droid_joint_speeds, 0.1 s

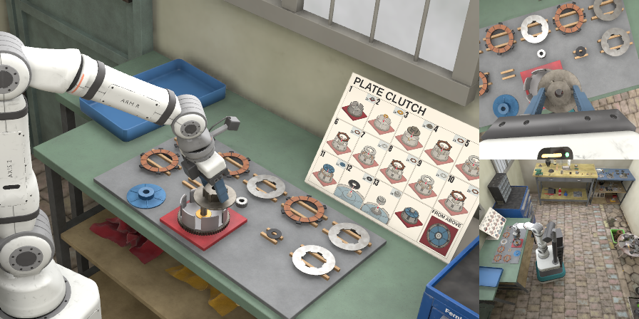R joints 42 -4 125 8 41 -22, 380 -265 146, 29 -15 -95, -44 -90 1, 54. Torso joints 345. Base. Camera -766 -903 1176, 72 37 -59, 48 -87 5

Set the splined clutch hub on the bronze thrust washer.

[-0.22, 0.06, 0.07, 0.19, -0.03, -0.47, 0.60, 0.000, 0.000, 0.000, 0.00]
